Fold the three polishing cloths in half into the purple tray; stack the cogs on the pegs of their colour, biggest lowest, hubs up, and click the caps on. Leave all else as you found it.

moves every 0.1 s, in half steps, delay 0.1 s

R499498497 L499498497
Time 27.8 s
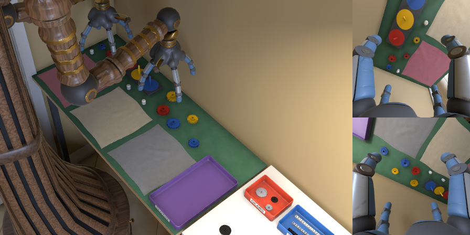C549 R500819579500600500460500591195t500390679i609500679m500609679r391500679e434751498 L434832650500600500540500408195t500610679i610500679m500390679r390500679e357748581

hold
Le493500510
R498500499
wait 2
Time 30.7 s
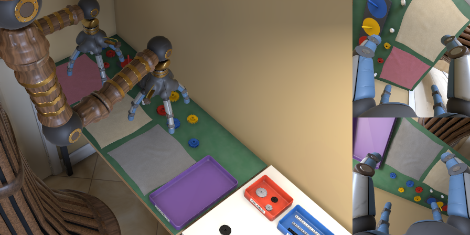C549 R493819541500600500459500591195t500390679i609500679m500609679r391500679e428751460 L427832611500600500540500408195t500610679i611500679m500390679r389500678e349748544

Li522500488r476500487
Li523500486r477500486
Li519500487r481500487
Li512500490
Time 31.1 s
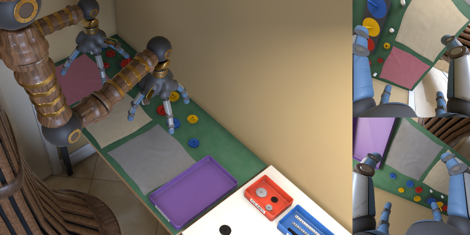C549 R493819541500600500459500591195t500390679i609500679m500609679r391500679e428751460 L427832611500600500540500408195t500610679i638500665m500390679r362500664e349748543

Lr494500495
Lr498500498
Ri502500499r498500499 Li503500497
Ri511500496r489500496 Li503500497
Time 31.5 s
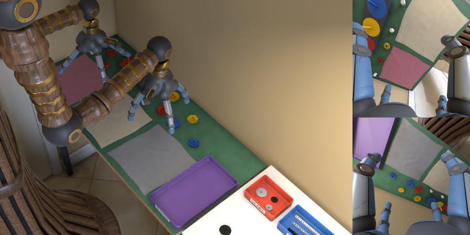C549 R493819541500600500459500591195t500390679i609500679m500609679r391500679e428751460 L427832611500600500540500408195t500610679i641500662m500390679r354500658e349748544

Ri517500492r483500492 Li503500497
Ri523500487r477500487
Ri525500484r475500484 Li506500495
Ri519500487r481500487
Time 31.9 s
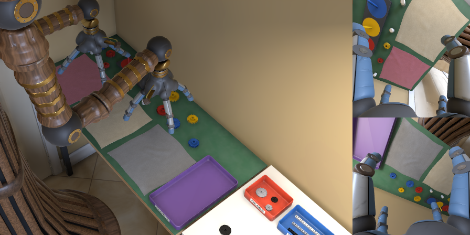C549 R493819541500600500459500591195t500390679i630500669m500609679r370500669e428751460 L427832611500600500540500408195t500610679i639500663m500390679r354500658e349748543

Ri512500491r488500491 Li505500496
Li503500497
hold
R497498496t500505500m500495500 L502498496t500495500m500505500
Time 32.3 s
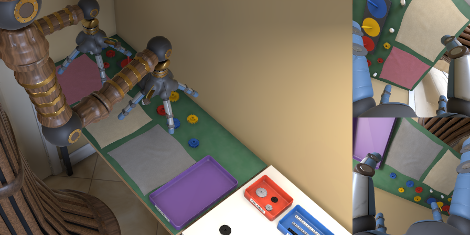C549 R493819541500600500459500591195t500390679i646500658m500609679r354500658e428751460 L427832611500600500540500408195t500610679i645500659m500390679r354500658e349748544

R495498493t500510500m500490500 L509496491t500489500m500511500
R490500489t500512500m500489500 L519494484t500488500m500512500
R487500485t500509500m500489500 L527494480t500491500m500511500
R486500482t500507500m500489500 L531492477t500494500m500511500
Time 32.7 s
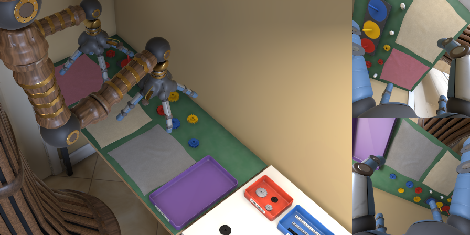C549 R492819540500600500459500591177t500402679i646500658m500598679r354500658e427751459 L430832609500600500540500409176t500598679i646500657m500402679r354500658e349748544

R484498481t500505500m500489500 L532492475t500495500m500511500
R484498481500502500500t500505500m500489500 L532492475t500495500m500511500
R485500484t500506500m500489500 L531492477500502500500t500493500m500511500
R485500484t500507500m500489500 L531492477t500492500m500511500
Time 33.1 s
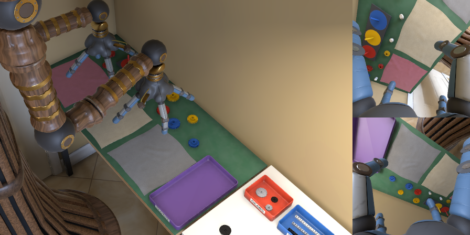C549 R489819536500600500460500592156t500409679i646500658m500585679r354500658e423751456 L437830604500600500540500408155t500591679i646500657m500415679r354500658e352749545

R484500483t500508500m500489500 L531492477t500492500m500512500
R484498481t500508500m500489500 L532492475t500492500m500512500
R486498482t500508500m500489500 L531492477t500492500m500512500
R486500482t500508500m500488500 L531492477t500492500m500512500
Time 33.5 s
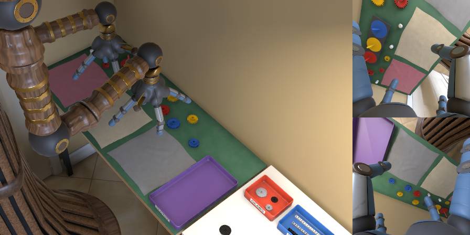C549 R486819533500600500460500592132t500419679i646500658m500571679r354500658e420752452 L445829599500600500540500408131t500580679i646500657m500430679r354500658e354750547

R485500484t500508500m500488500 L533492478t500492500m500512500
R485500484500502500500t500508500m500488500 L533492478t500492500m500512500
R484500483t500510500m500487500 L531492477t500489500m500512500
R484498483t500511500m500487500 L532492475t500488500m500513500
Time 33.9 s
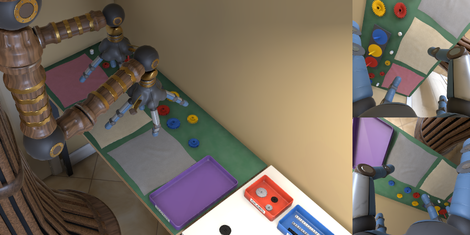C549 R483819529500600500461500592108t500430679i646500658m500557679r354500658e417752449 L452827595500600500540500408106t500570679i646500657m500444679r354500658e358750550

R486498482t500512500m500487500 L531492477500502500500t500488500m500513500
R486500482t500512500m500489500 L531492477t500487500m500507500
R485500484t500513500m500494500 L531492477t500487500m500506500
R484498483t500513499m500496499 L531492477t500487500m500504500
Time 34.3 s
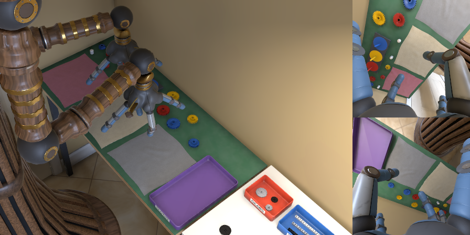C549 R480819526500600500461500592078t500445679i646500658m500543679r354500658e414751446 L460826590499600500539501408077t500553679i646500657m500457679r354500658e362751552

R484498483t500513500 L531492477t500497499m500503499
R485500484t500504498i499500501m500491497r501500501 L531492477t500492497i496500503m500514495r503500503
R485500484500502500500t500501500i500500499m500499500r500500499 L531492477t500495500i500500501m500501500r499500500
R485500484t500502500i499500500m500499500r501500500 L531492477t500494499i499500501m500506498r501500501
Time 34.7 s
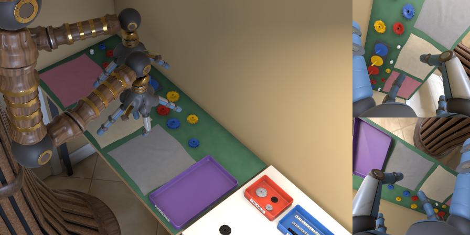C549 R477819522500600500461500592060t500457678i646500658m500537678r354500658e411751442 L467824584499600500539501408058t500543678i644500659m500466677r355500659e367751555

R485500484t500511498i496500503m500491497r504500503 L531492477499502497500t500502501i502500498m500494502r499500499
R485498484t500501500i501500499m500502501r499500499 L529492476t500500501m500498501
R487498485t500500501 L529492476m500495502
R488500488 L530494474500500500500
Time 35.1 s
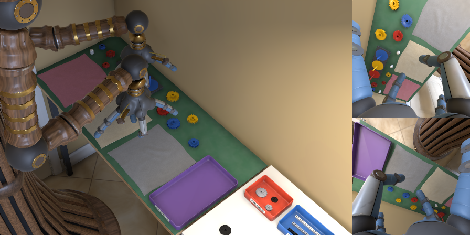C549 R474819519500600500462500592050t500463677i643500659m500533677r357500659e408750439 L473823580500600500538500408059t500542678i645500658m500463678r356500659e372752557

R488500488 L528494474t500499500i501500500
R488500488i501500500r499500500 L528492474
R489498490 L525494472
R491498491 L525494472
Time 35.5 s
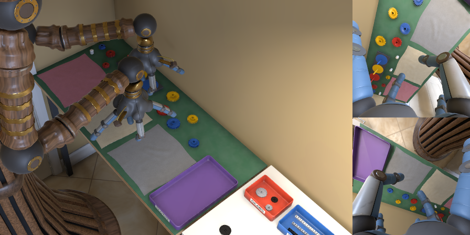C549 R472819516500600500462500592059t500461679i647500657m500539679r353500657e405750437 L481822574500600500538500408060t500540679i647500657m500461679r356500659e377751560

R493500492 L524494469
R494500495 L524496469
R494498495 L524496469
R494498495 L524496469
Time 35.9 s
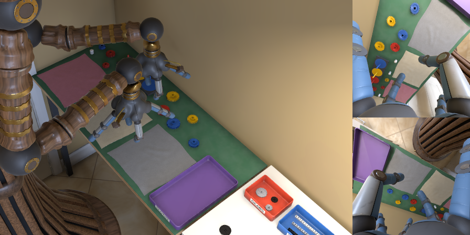C549 R471819515500600500462500592059t500461679i646500657m500539679r354500657e404750435 L487821567500600500538501408060t500540679i646500657m500461679r356500659e382751562

R494500495 L522496468
R495500497 L520496467
R495498497 L522496468
R495498496 L522496468
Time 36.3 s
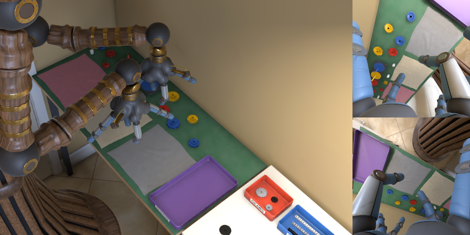C549 R470819514500600500462500592059t500461679i646500657m500539679r354500657e403749434 L492820561500600500538501408060t500540679i646500657m500461679r356500659e387750563

R495500496 L522496468
L522496468
R495498497 L520496467
R495498497 L522494468
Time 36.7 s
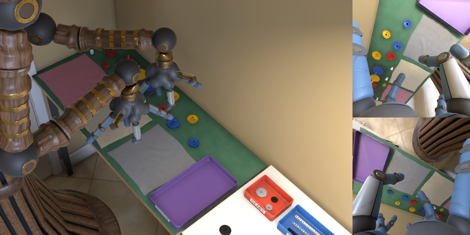C549 R469819514500600500462500592059t500461679i646500657m500539679r354500657e403749434 L498820553500600500538501408060t500540679i646500657m500461679r356500659e393749564

R495500497 L522496468
R495500497 L522496468
R495498496 L518496471
L516496476
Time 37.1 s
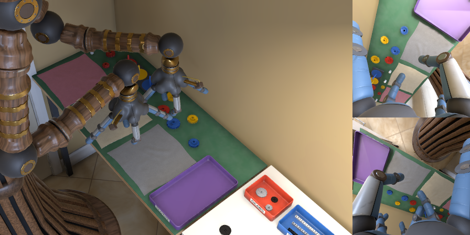C549 R469819513500600500462500592059t500461679i646500657m500539679r354500657e402749433 L503819546500600500538501408060t500540679i646500657m500461679r356500659e400748564

R496500498 L509496482
L504496491
hold
L498500499
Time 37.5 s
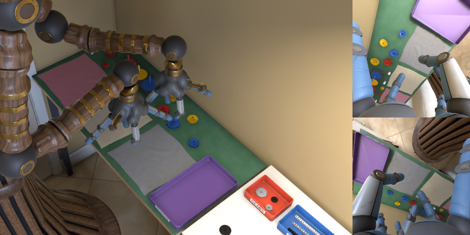C549 R468819513500600500462500592059t500461679i646500657m500539679r354500657e402749433 L505819543500600500538500408060t500540679i646500657m500461679r356500659e403747564

hold
hold
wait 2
R496498500 L496496500
hold
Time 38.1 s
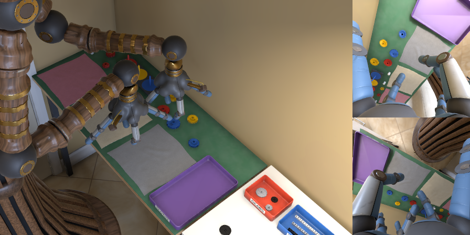C549 R468819513500600500462500592059t500461679i646500657m500539679r354500657e402749433 L505819542500600500538500408060t500540679i646500657m500461679r356500659e403747564

R496498498
hold
hold
hold
R497504501 L498504499
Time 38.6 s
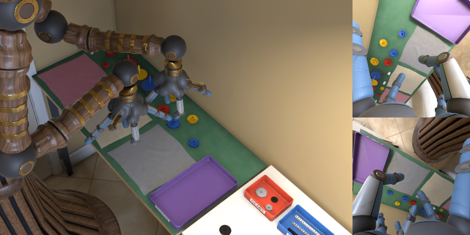C549 R468819512500600500462500592059t500461679i646500657m500539679r354500657e401749432 L505819542500600500538500408060t500540679i646500657m500461679r356500659e403747564

R497514501e502516501 L498514499e503514504
R497526501e502532501 L496526500e501530503
R497536501e502540501 L496536500e502540501
R497544501e502540501 L497544501e502540501
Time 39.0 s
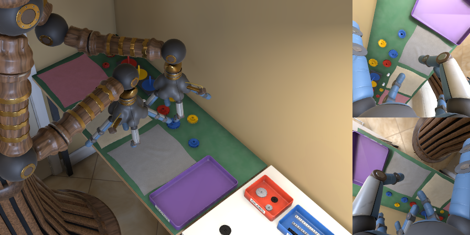C549 R468824513500600500462500592059t500461679i646500657m500539679r354500657e401752432 L505824542500600500538500408060t500540679i646500657m500461679r356500659e403750565

R498550499e502540501 L499550502e504540502
R498544499e501540503 L497544501e502540501
R497538501e501540503 L498538499e503540499
R497538501e502540501 L498536499e503540499
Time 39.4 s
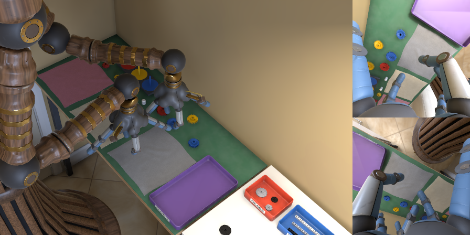C549 R468834513500600500462500592059t500461679i646500657m500539679r354500657e401761432 L505834543500600500538500408060t500540679i646500657m500461679r356500659e403759565

R498540499e502540501 L498538499e502540501
R498540499e502540501 L498540499e502540501
R497536501e501540503 L497538501e502540501
R497536501e501540503 L497536501e502540501
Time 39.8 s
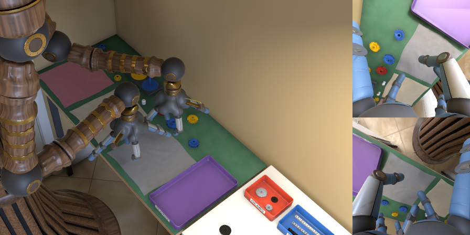C549 R468843512500600500462500592059t500461679i646500657m500539679r354500657e402770432 L505843542500600500538500408060t500540679i646500657m500461679r356500659e403768564

R498538499e502540501 L497536501e502540501
R498538499e502540501 L498538499e502540501
R497538501e502540501 L498540499e504540502
R497540501e501540503 L498538499e502540501
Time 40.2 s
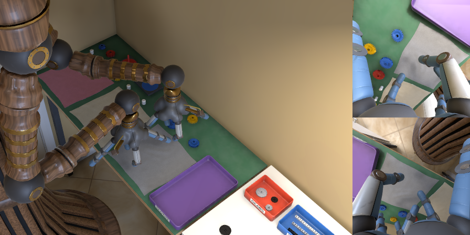C549 R468852512500600500462500592059t500461679i646500657m500539679r354500657e401779432 L505852542500600500538500408060t500540679i646500657m500461679r356500659e403777564

R498540499e501540503 L497538501e502540501
R498538499e502540501 L497538501e502540501
R497534501e502540501 L497534501e502540501
R497526501e501540503 L498526499e502540501
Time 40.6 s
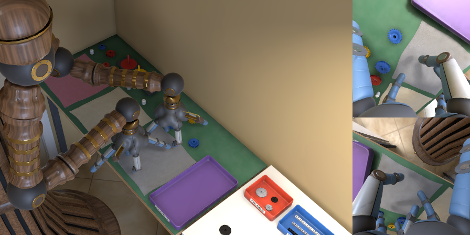C549 R468861512500600500462500592059t500461679i646500657m500539679r354500657e401788432 L505861542500600500538500408060t500540679i646500657m500461679r356500659e403786565

R498516499e501528503 L498516499e502526501
hold
hold
hold
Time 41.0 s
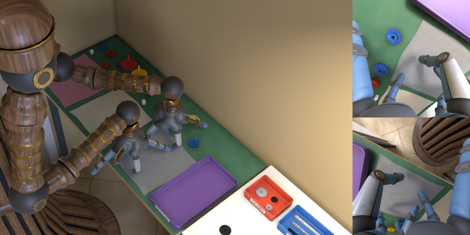C549 R468864512500600500462500592059t500461679i646500657m500539679r354500657e401794432 L505864542500600500538500408060t500540679i646500657m500461679r356500659e403792565

R499500502
hold
hold
R498506499 L500506500
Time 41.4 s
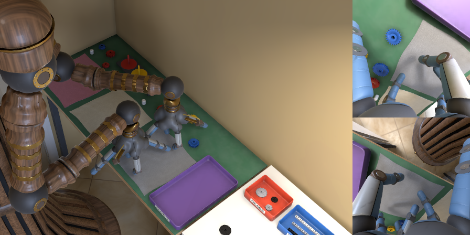C549 R468864513500600500462500592059t500461679i646500657m500539679r354500657e401794432 L505864542500600500538500408060t500540679i646500657m500461679r356500659e403792565

R498512499 L500512500
R498518499500502500500 L498518499
R499520502 L499520497500502500500
R499520502 L499520497
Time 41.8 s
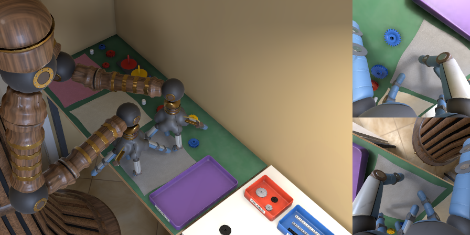C549 R468867512500600500463500593059t500461679i646500657m500539679r354500657e402794433 L505867542500600500538500407060t500540679i646500657m500461679r356500659e404792565

R500516500 L498516499
R498512499501500498500 L498512499
R497508501 L498508499
L498502499
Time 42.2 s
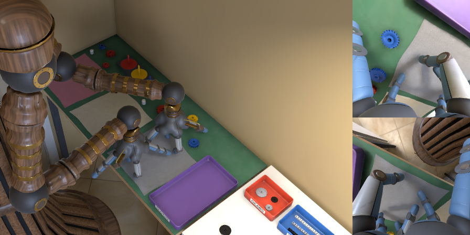C549 R468871513500600500463500593059t500461679i646500657m500539679r354500657e402794433 L505871542500600500537500407060t500540679i646500657m500461679r356500659e404791564

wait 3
R498500499 L498500499
R498502499 L498502499
R498504499 L497502501
R498504499 L497502501
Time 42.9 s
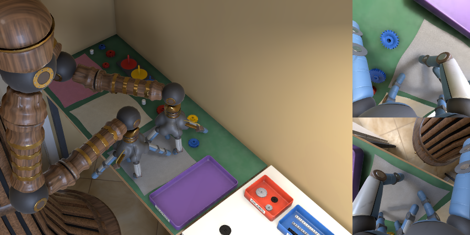C549 R468871513500600500463500593059t500461679i646500657m500539679r354500657e402794433 L505871542500600500537500407060t500540679i646500657m500461679r356500659e404791564

R497504501
R497504501 L498500499
R498504499 L498502499
R498504499
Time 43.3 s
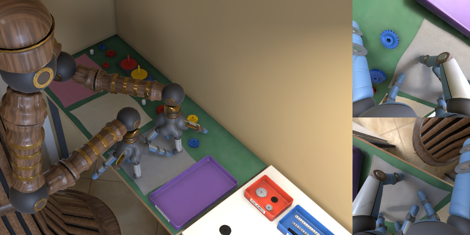C549 R468872513500600500463500593059t500461679i646500657m500539679r354500657e402794433 L505872542500600500537500407060t500540679i646500657m500461679r356500659e404791564

R497504501
R497504501 L499502502
R498506499
Rt500499500m500501500
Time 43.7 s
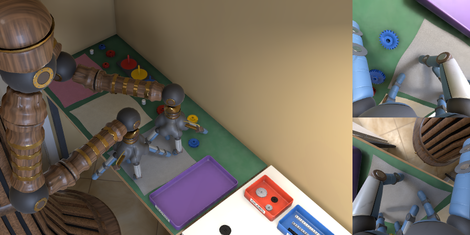C549 R468873513500600500463500593059t500461679i646500657m500539679r354500657e402794433 L505872542500600500537500407060t500540679i646500657m500461679r356500659e404791564

R497504501 L498502499
hold
hold
hold
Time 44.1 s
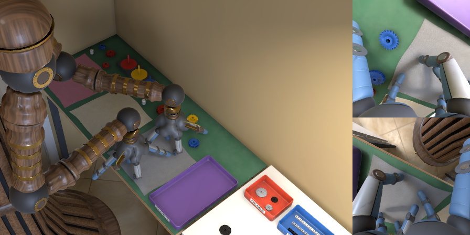C549 R468873513500600500463500593059t500460679i646500657m500539678r354500657e402794433 L505873542500600500537500407060t500540679i646500657m500460679r356500659e405791564

L497502501
R498504499m500502501
L497504501
hold
Rm499502501
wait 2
Rm499501501 Lt500499500m500501500
Rt500503499m500496499 Lt500497499m500505499
Rt500509497i496500503m500487495r504500503 Lt500492497i496500503m500512496r502500501
Rt500515494i492500507m500479491r508500507 Lt500487495i492500507m500518493r506500505
Rt500514494i492500506m500480491r508500506 Lt500488495m500516493r508500507
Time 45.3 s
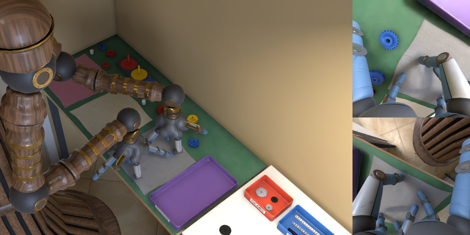C549 R468873513500600500463500593047t500465677i644500660m500532676r356500660e402794433 L505873542500600500537500407048t500536677i644500660m500467677r359500662e405791564

Rt500512495i492500506m500484493r508500506 Lt500489496i492500506m500515494r506500505
R497500501t500489506i497500502m500514508r503500502 L498500499t500509504i496500503m500489506r501500500
R497502501t500488506i509500493m500515509r491500493 L498502499t500510505i508500493m500488507r489500491
R498502499t500490505i510500492m500514508r490500492 Lt500508505
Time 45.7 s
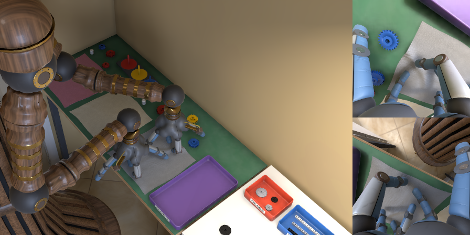C549 R468874513500600500463500593032t500472675i636500665m500523674r364500665e402794433 L505874542500600500537500407034t500528675i636500666m500475675r367500668e405791564

R499504497t500495503m500504502 Lt500505502m500496502
Rt500502500i500500499m500494498r500500499 L498504499t500496499i499500501m500508497r497500497
R499506497t500507498i495500504m500487495r505500504 Lt500490496i493500506m500518492r504500503
Rt500508497i492500506m500484493r508500506 Lt500487494m500521489r508500506
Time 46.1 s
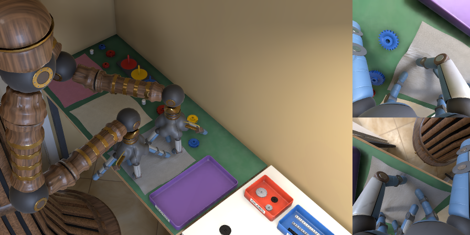C549 R468873513500600500463500593035t500472676i642500661m500527676r358500661e402794433 L506873542500600500537500407035t500529676i644500659m500475675r358500661e405791564

R497504501t500513494i494500505m500480489r506500505 Lt500486494i492500506m500519490r507500505
Rt500512495i496500503m500485492r504500503 L497500501t500493497i492500506m500509496r505500503
Rt500509496i498500501m500490495r502500501 Lt500514508i497500502m500480512r498500498
R497500501t500503500i498500501m500497500r502500501 L497500501t500513509i511500491r486500489
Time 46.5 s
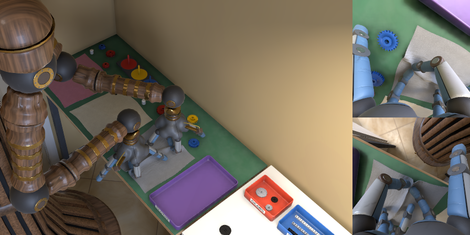C549 R468874513500600500463500593001t500485670i631500670m500506666r369500669e402794433 L505874542500600500537500407001t500516671i634500667m500495666r373500672e405791564

R498502499t500499502m500502503 L498502499t500508505i511500491r483500487
R498504499t500498503i502500499m500505506r498500499 L498506499t500506504i510500492r486500489
R500504500t500499504m500505507 Lt500507504m500490505
Rm500504506 Lt500508503m500489505r495500496
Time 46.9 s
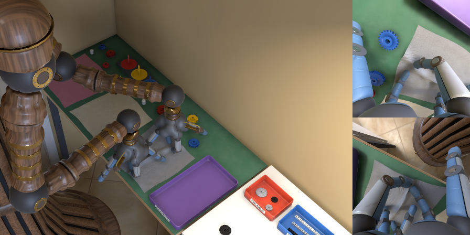C549 R468875513500600500463500593003t500485672i626500673m500508671r374500673e402794433 L506874542500600500537500407022t500521675i645500658m500479675r362500665e405791564

R499506502t500498505i504500497m500502504r496500497 L498506499m500488506
R499506502t500498504i505500497r495500497 Lt500507503m501489505r492500493
Rt500496504i505500496m500504503r495500496 L496506500t500502502i499500500m500497502r495500495
R499506502t500492504i514500490m500510504r488500491 Lt500495499i497500503m501506497r499500499
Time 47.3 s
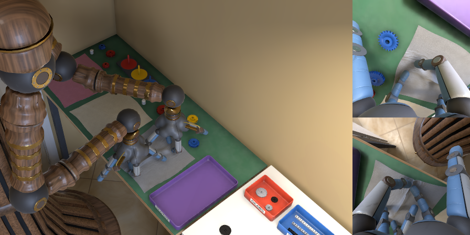C549 R468874512500600500463500593001t500488674i628500672m500509674r371500671e402794433 L506874542500600500537500407026t500524676i646500657m500478676r357500660e405791564

Rt500487504i512500491m500515504r491500493 L496504500t500489496i493500506m500516492r504500504
R497504501t500486505i511500492m500516505r489500491 L495504502500500500500t500487494i492500506m500519489r507500505
Rt500484506m500518505r491500492 L496504503t500492496i490500508m500512493r508500506
Rt500485506i505500496m500517505 Lt500512506i509500492m500483509r492500493
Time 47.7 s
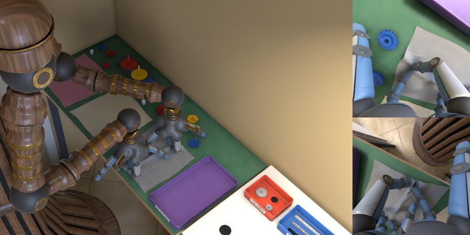C549 R468874513500600500463500593013t500483675i639500664m500516675r359500662e402794433 L505874542500600500537500407000t500512671i636500666m500494668r363500665e404792564

R498498499t500485506i506500495m499516505 Lt500514508
R498500499t500485506i505500495m499514505r499500499 Lt500514508
Rt500488505m500510504 Lt500512506i505500496m500488506
Ri503500497m500507504 Lt500512506i503500497m500489506r499500499
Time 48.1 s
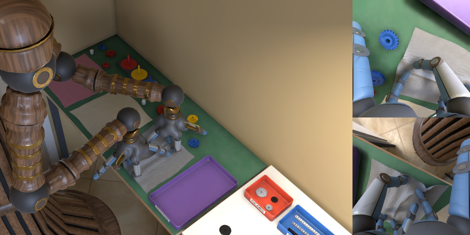C549 R468873513500600500462500593034t500474678i643500660m500528678r354500657e402794433 L505874542500600500537500407018t500519675i645500659m500481675r355500658e404791564

Ri503500497 Lt500512505i501500499m500488506
Rt500493503i505500496m500505502 Lt500513505m500486506
Rt500505498i502500498m500492496r503500503 Lt500513505m500485506
Rt500512495i498500501m500483492r507500506 Lt500513505m500484507
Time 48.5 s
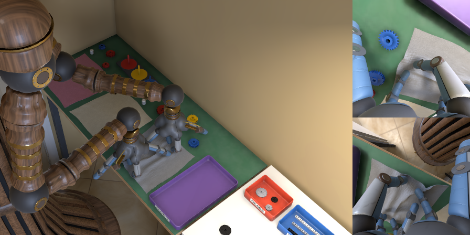C549 R468873514500600500462500593034t500474678i642500661m500528679r354500657e402794433 L505874542500600500537500407020t500520676i646500657m500480676r354500658e404791564

Rt500512495i493500505m500482491r508500506 L496506498t500514506m500483507
Rt500509496i493500505r508500506 Lt500514506m501481507
Rt500491504i511500491m500512506r494500495 Lt500513506m501481507
Rm500515508r493500494 Lm501481507
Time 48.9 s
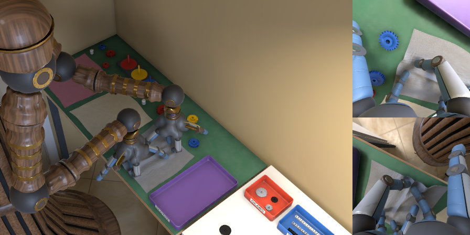C549 R468874513500600500463500593005t500486673i630500670m500511670r363500664e402794433 L506873542500600500537500407026t500523677i646500658m499478677r354500658e404791564

Rt500490505m500513507r492500494 Lm501481507
Rt500492504i505500496 Lm501480507
Rt500492504i502500498m500505503
Rt500492504m500506503 Lt500513506m501479508
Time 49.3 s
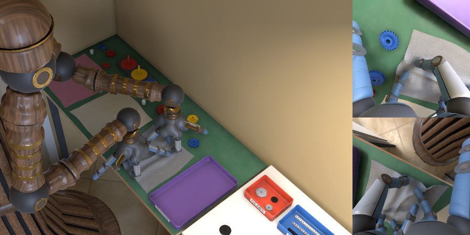C549 R468873513500600500463500593024t500479677i645500658m500522677r353500657e402794433 L506873542501600500537500407027t500524677i646500658m500477677r354500658e404791564

Rt500495503m500504502 Lt500506504m501490505
Rt500495503 L496508500t500500503m501498503
R499506497t500494503m500504502 L496506500t500499500i499500501m500503499r501500501
Rm500504503 Lt500490495i496500504m500516492r506500505
Rt500498503m500501502 L495506502t500482490i493500506m500527484r507500506
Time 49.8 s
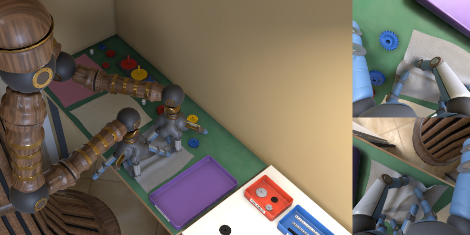C549 R468873513500600500463500593025t500478677i646500658m500523678r354500657e402794433 L506873542501600500537499407023t500522678i646500658m500479678r354500658e404791564

Rt500501500i499500501m500497499r501500501 Lt500482490i491500507m500526484r508500506
Rt500510495i494500505m499485492r504500503 Li490500507m500515490r508500506
R498498499t500517490i493500506m499474485r508500507 Lt500510507i509500493m500484510r493500494
R497496501t500515492i492500506m500479487r508500506 Lt500508505i513500490m500490507r492500494
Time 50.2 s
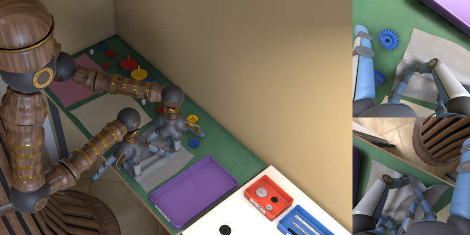C549 R468873513500600500463500593018t500481677i644500659m500519676r355500659e402794433 L505874542500600500537500407000t500510672i632500669m500496669r363500665e404792564

Rt500507496i492500506m500489493r508500506 Lt500498500i510500492m500503500r499500499
Rt500505498i492500506m500493496r508500506 Lt500487493i498500501m500522487r508500506
Ri492500505r508500505 Lt500485492i492500506m500522486r508500506
Rt500489506i499500501m500516510r501500501 Lt500507504i498500501m500487507r501500500
